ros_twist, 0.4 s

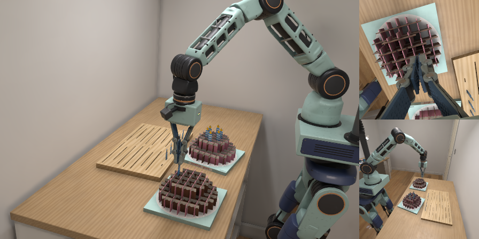R 449 355 158, 1 0 -100, 100 -8 1, 1. Base. Camera 212 1281 669, 24 -90 -37, -96 -28 6

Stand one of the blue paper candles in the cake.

twist: {linear: {x: 0.000, y: 0.000, z: -0.017}, angular: {x: 0.00, y: 0.00, z: 0.00}}
gripper: {position: 0.000}
cmd_vel: {linear: {x: 0.000, y: 0.000}, angular: {z: 0.000}}
